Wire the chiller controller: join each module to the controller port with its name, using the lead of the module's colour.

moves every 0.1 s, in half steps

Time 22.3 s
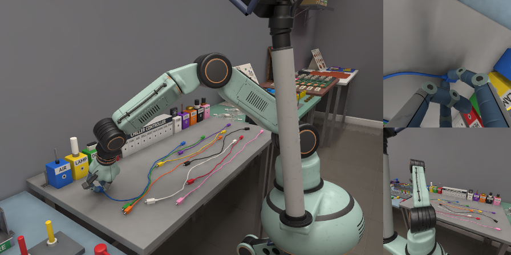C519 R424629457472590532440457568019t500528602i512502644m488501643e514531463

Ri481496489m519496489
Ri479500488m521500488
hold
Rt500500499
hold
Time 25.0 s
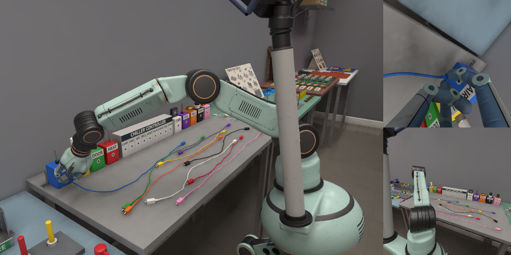C519 R398622460455585528428447545019t500528601i512503643m489502643e506542463

R496504518
R493500510
R492500506
R492500506
R490500507
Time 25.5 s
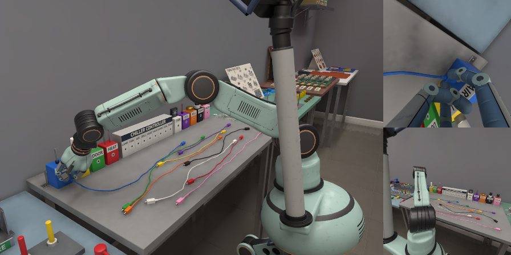C519 R397622463455585528428447545018t500528602i512502643m489502643e505543465

R489500509
R488502510
R486504512
R485504513
R486504515
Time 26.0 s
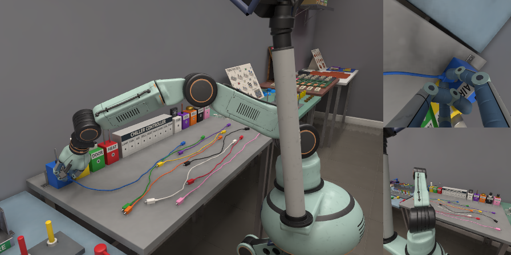C519 R394622465455585528428447545018t500528601i512499642m489500641e504546465

R490502510
hold
hold
hold
hold
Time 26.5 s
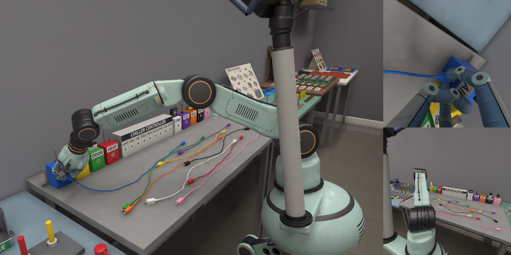C519 R393622465455585528428447545018t500528602i513499642m489501641e503546465

R503502500
R506502497
R510500490
R512498481
R506494473
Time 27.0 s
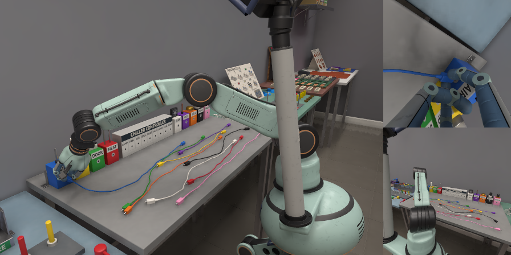C519 R395623463455585528428447545019t500528601i512502643m489503643e504545465

R498492473
R494496478
R497496486
hold
hold
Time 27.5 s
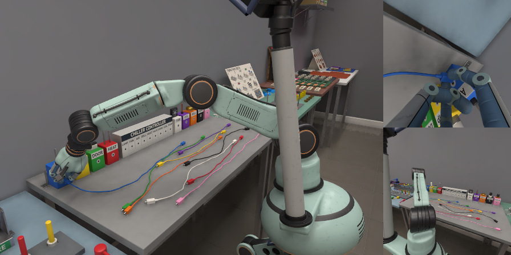C519 R395621458455585528428447545019t500528602i512502643m489503643e504546462

R499500499
hold
hold
R513488493
R531480485498500496500
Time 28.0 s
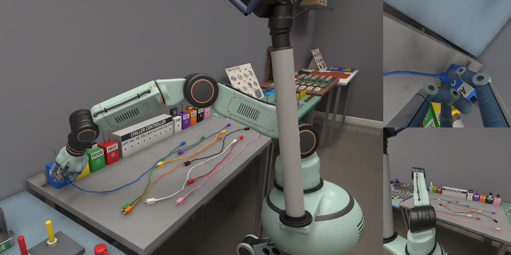C519 R396620457456585528428447545019t500528601i512502643m489503643e505545462

R560482480496500493500
R584496478494500492500
R586516482495500490500
R569538488495500490500
R539548493494500492500
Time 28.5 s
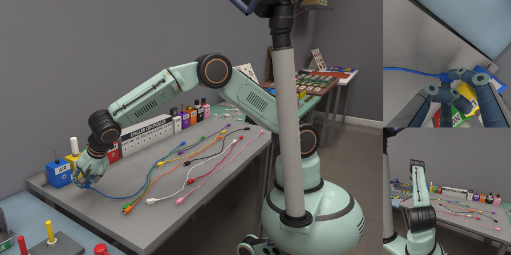C519 R415624453462589524425455547019t500528602i512502643m489503643e514531463

R516546498496500493500
R503530500
R500516500
hold
R500502500
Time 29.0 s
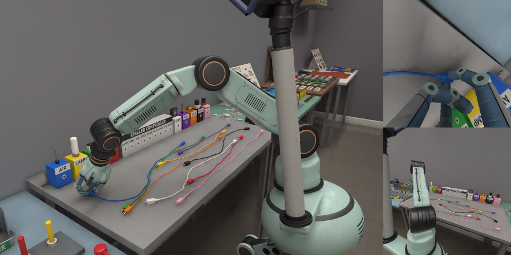C519 R416629452464590523424457548019t500528601i512502643m489503643e512533463

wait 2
Rt500500501i498502497m502502497
Ri508505499m492505499
Rt500500499
Ri508504498m492504498
Ri506504501m493504501
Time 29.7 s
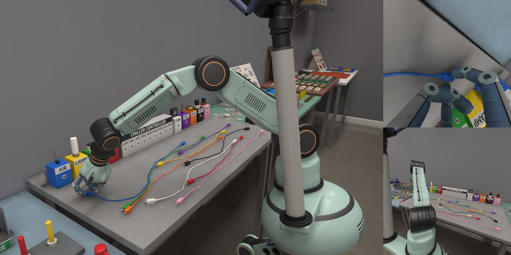C519 R416629452464590523424457548029t500528601i519507642m482508641e512533463

Ri500502503m498502503
Ri495501503m504500503
Rt500500501i494500503m506499503
Ri496500503m503500503
Rt500500502
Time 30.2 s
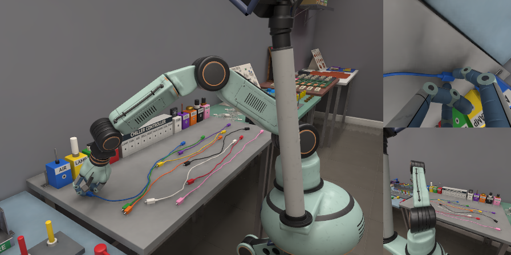C519 R416629452464590523424457548029t500528601i517509645m483509645e512533463

Rt500500501m500500502
hold
R501500499
R506500497
R510500493499500499500
R512500490
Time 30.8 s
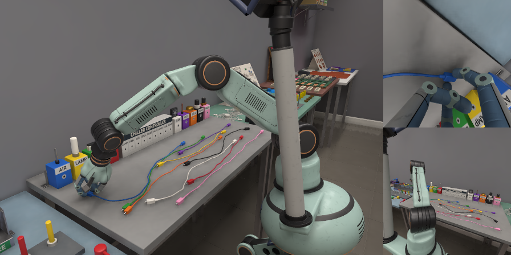C519 R417629452464591523423458548028t500528602i517509647m483509647e513532463

R511500491
R508500494
hold
hold
hold
Ri486492494m514492494
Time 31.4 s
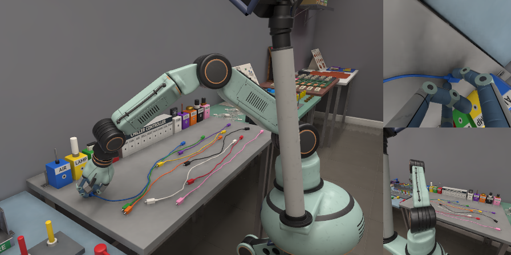C519 R419629450464591522423458548028t500528602i517509647m483509647e514531463

Ri483490490m517490490
Ri483490490m517490490
Ri482493489m518493489
Ri480497489m520497489
Ri479499489m521499489
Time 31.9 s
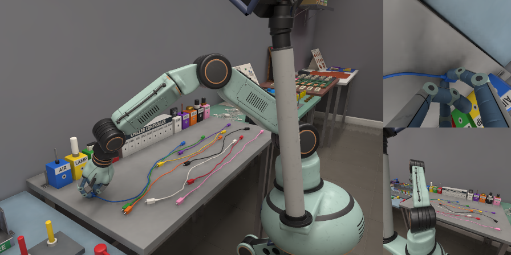C519 R419629450464591522423458548019t500528603i512501644m488501643e514531463

Rt500500499
Rt500500498
hold
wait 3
R496482502
R489460503500502500500
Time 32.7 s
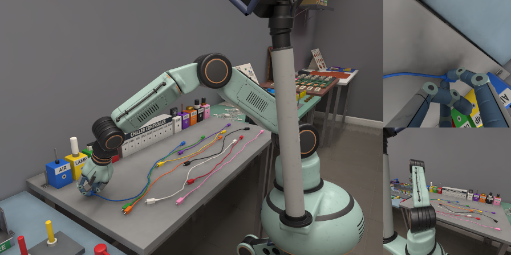C519 R418627451464591522423458548019t500528600i512502644m488502643e514531463

R473438505503504503500
R453426506503506506500
R431446509503506506500
R417480515504506504500
R427516519503506503500
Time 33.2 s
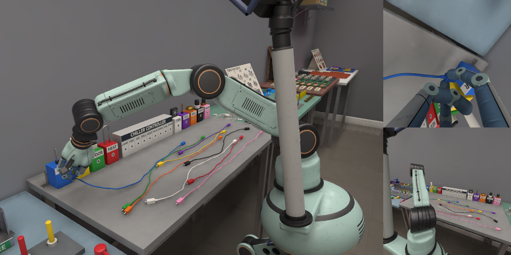C519 R402615453463589527427454551019t500528600i512502644m489502643e509538461

R448538520502504504500
R471534516
R486520509
R494508503
hold
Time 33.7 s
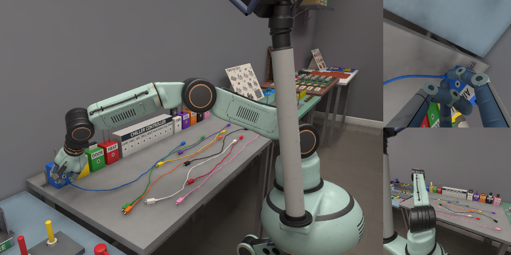C519 R397621456462588528429453552019t500528600i512502644m489502643e503548461

hold
hold
R503502511504498504500
R508504521507496507500
R509504525504496507500
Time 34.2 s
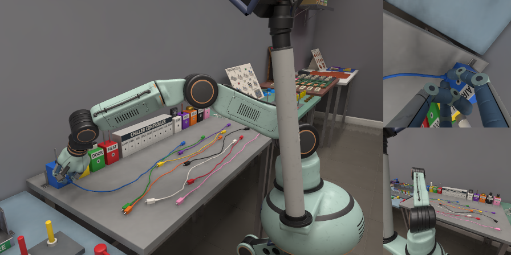C519 R398622459458586530429449549019t500528600i512502644m489502643e505545462

R505506524504496507500
R498504517
R493500510
R492500506
R492500506
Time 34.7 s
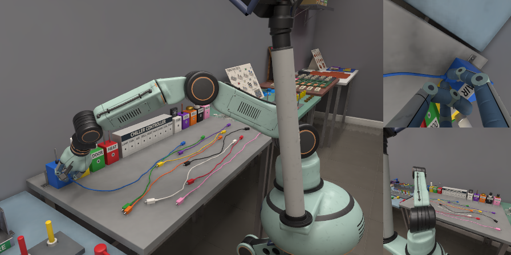C519 R397622463456584530430446547019t500528600i512502644m489502643e505543464

R490502507
R489502509
R488502510
R488502510
R486502512
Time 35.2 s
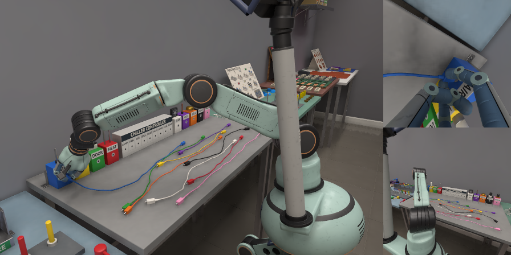C519 R395622464456584530430446547019t500528600i512498642m488499642e504546464

R485504513
hold
hold
hold
hold
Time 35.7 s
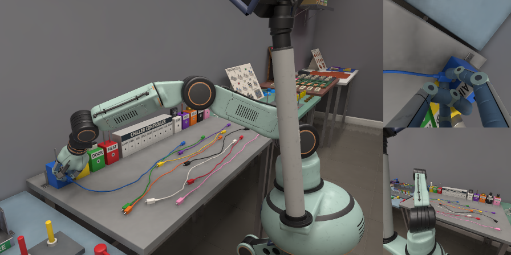C519 R393623465456584530430446547018t500528600i512498642m489500643e503547464

hold
R501500501
R506500497
R508500488
R509498481
R505494474
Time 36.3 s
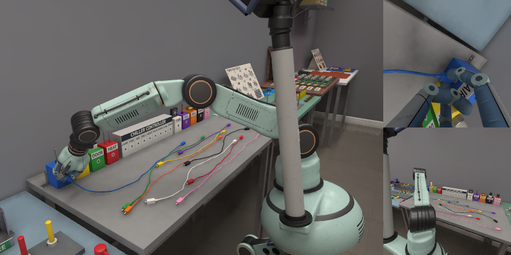C519 R395622463456584530430446547019t500528600i512501644m488503644e504546464

R499492472
R497496477
R495498487
hold
R500498497
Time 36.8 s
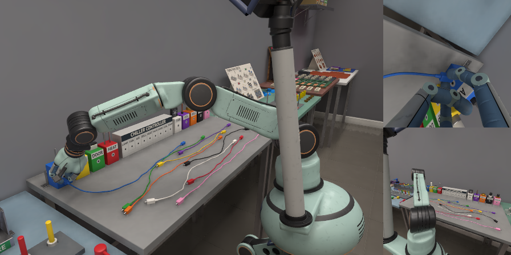C519 R394621458456584530430446547019t500528600i512501644m488503644e504547461

hold
hold
R513490493499498499500
R531480485497498497500
R562482481496500493500
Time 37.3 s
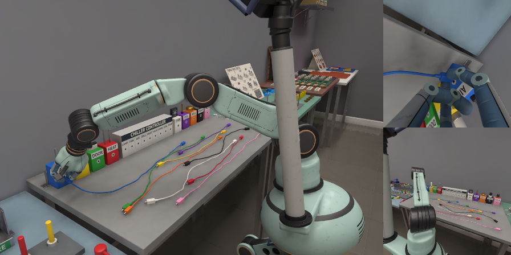C519 R397619457456585529429447547019t500528600i512501644m488503644e506543461

R586496479494502489500
R584518481493500490500
R569538485493500490500
R539546493494500492500
R516544498496500493500
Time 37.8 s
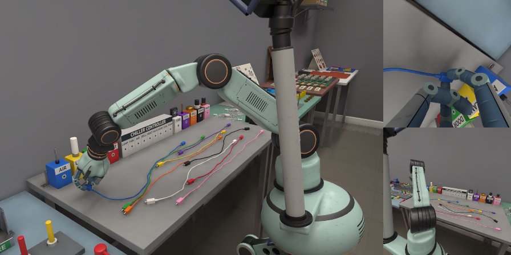C519 R416625452463590524426455550019t500528600i512501644m488503644e513531463

R504532501
R500518500
hold
hold
hold
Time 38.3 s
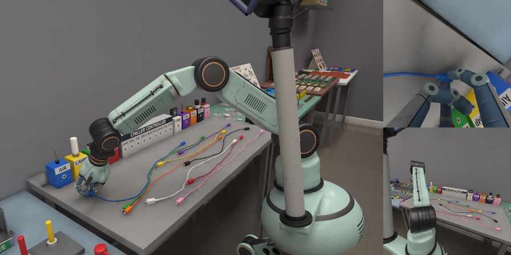C519 R416629452464590523425457550019t500528600i512501644m488503644e512533463

Ri508505499m492505499
Rt500500501
Rt500500502i508505499m492505499
Ri509505499m491505500
Ri503504502m498502502
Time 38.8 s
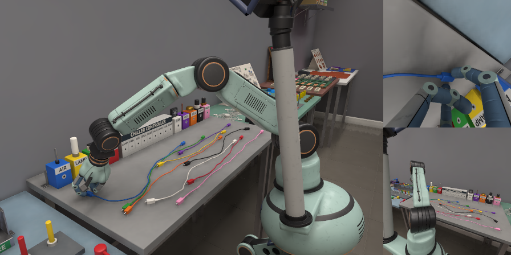C519 R416629452464590523425457550031t500528602i519506642m481508643e512533463

Ri499503503m502501503
Rt500500499i495501503m505500503
Rt500500498i496500503m504500502
hold
Ri498500501
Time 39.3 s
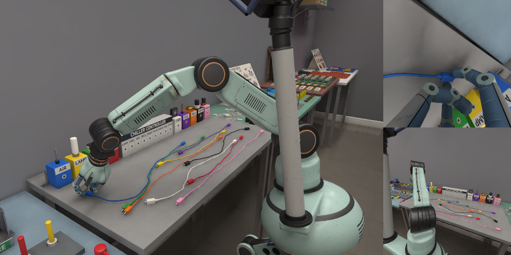C519 R416629452464590523425457550029t500528601i518509647m483510646e512533463

hold
Rt500500501
R501500499t500500502
R507500496
R511500494
R514500491
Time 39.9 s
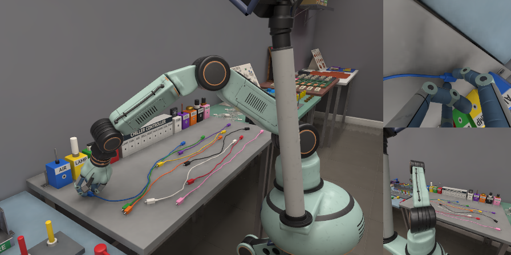C519 R418629451464590523425457550029t500529602i516509646m483510646e513532463

R511500491501500499500
R507500496
hold
R500500500
hold
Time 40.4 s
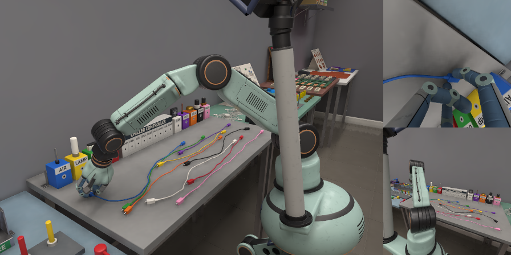C519 R419629450465591524425458550028t500528602i516509646m483510646e513532462

Ri492495500m508495500
Ri483490490m517490490
Ri483490490m517490490
Ri482491489m518491489
Ri480496489m520496489
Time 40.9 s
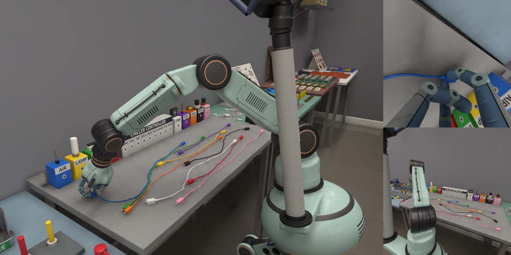C519 R419629450465591524425458550019t500528602i512501644m488501643e513532462

Ri479499488m522500488
Ri479500488
Rt500500498
Rt500500499
hold
hold
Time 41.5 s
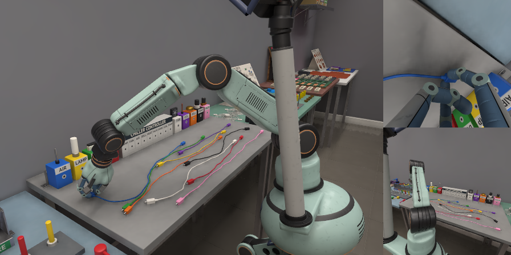C519 R419629450465591524425458550019t500528601i512502644m489502643e513532462

R497482500
R490460502
R473436505502502504500
R452426507504504507500
R431448509506504508500
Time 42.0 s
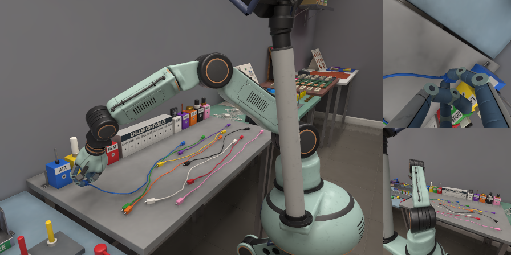C519 R413617451463589526426455551019t500528602i512502644m489502643e514531462

R418482514506504508500
R428516520504502507500
R450536521503502506500
R471534516
R486522509
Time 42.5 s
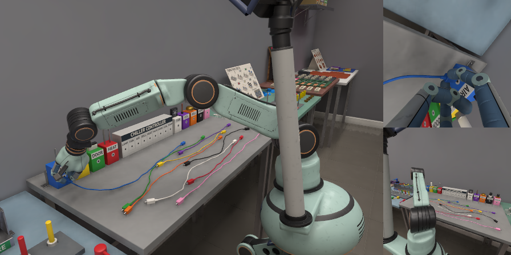C519 R398619456460587529430450551019t500528601i512502644m489502643e504546460

R494510503
hold
hold
hold
R503502511
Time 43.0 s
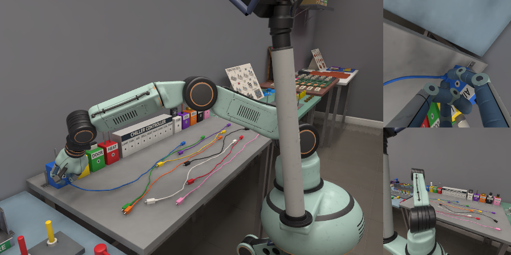C519 R397621456459586530430450551019t500528602i512502644m489502643e504547460

R505504524500498503500
R505504527
R504504525
R498502517
R493502510
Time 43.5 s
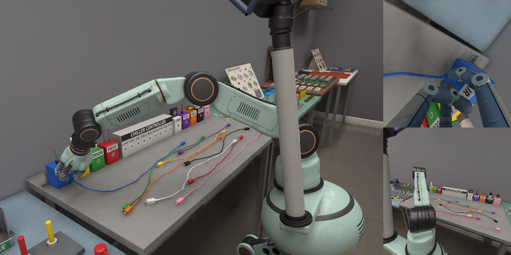C519 R397622462458586529430449550019t500528601i512502644m489502643e505544464

R492500506
R492500506
R490500507
R489500509
R488502510
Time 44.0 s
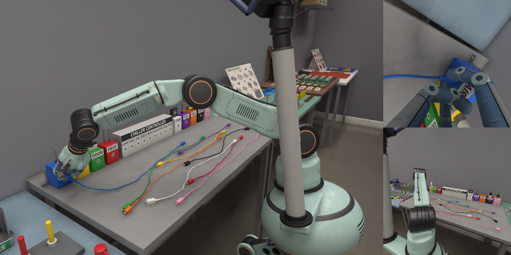C519 R395622463458586529430449550018t500528602i512500643m489501642e504546464

R486502512
R485504513
R486504515
R492504509
hold
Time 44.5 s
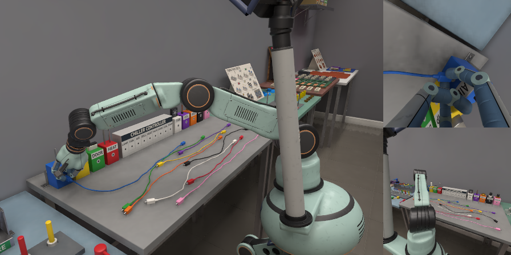C519 R393622465458586529430449550018t500528601i512498642m490501642e502549465

hold
hold
R501500501
R506500497
R508500488
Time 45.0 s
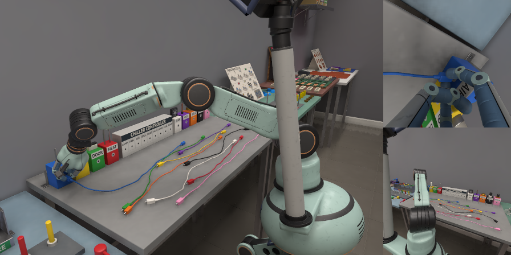C519 R394622465458586529430449550018t500528602i512500643m489503643e503548465

R509498481
R505494474
R499492472
R497496477
R497496486
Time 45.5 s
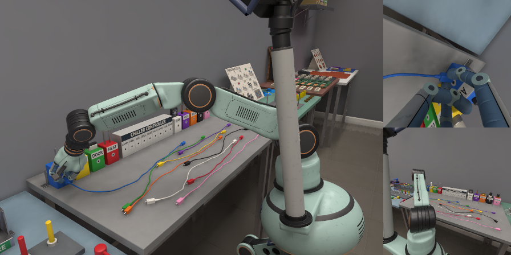C519 R394621459458586529430449550019t500528601i512501643m489504643e503548462

R498498493
hold
hold
hold
R513488493
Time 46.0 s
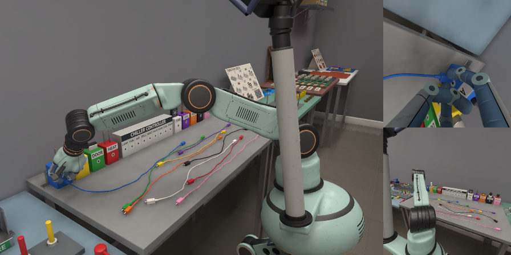C519 R394621458458586529430449550019t500528602i512501643m489504643e503549461

R531480485498498496500
R562482478497498494500
R587496478496500493500
R586518482494502492500
R569538485495500490500
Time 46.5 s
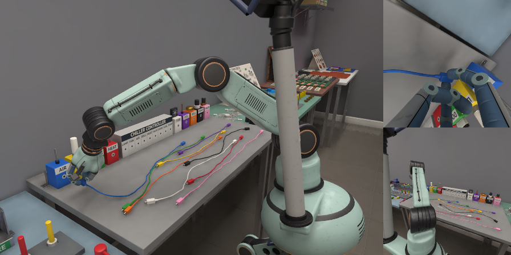C519 R413621453462589526428454551019t500528601i512501643m489504643e512533462

R541548492497500492500
R516544498497500494500
R504532501
R500516500
hold
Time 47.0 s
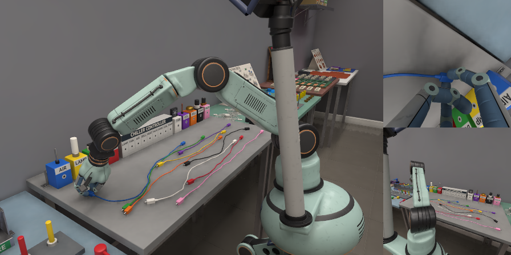C519 R416629452465590525426457552019t500528602i512501643m489504643e512533462

hold
hold
Rt500500499i508505499m492505499
hold
Rt500500501i508505499m492504499
Ri509505499m490505500
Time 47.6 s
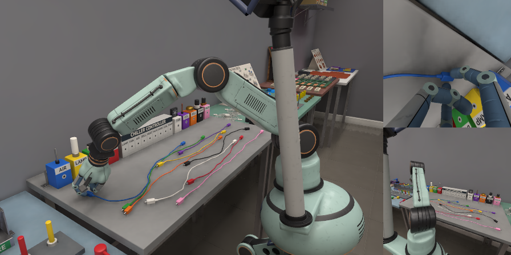C519 R416629452465590525426457552028t500529601i518505642m483508642e512533462

Ri503504503m498502503
Ri498503504m501501504
Ri494501503m505499503
Ri495500502m504499502
hold
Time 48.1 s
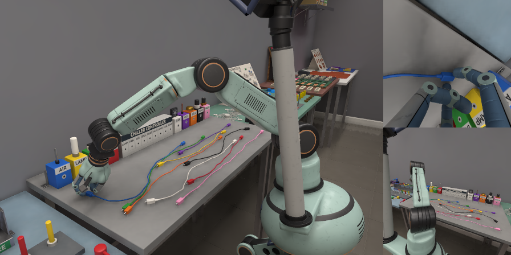C519 R416629452465590525426457552030t500529602i518509645m482510646e512533462

Ri499500501
hold
hold
R506500497
R511502491
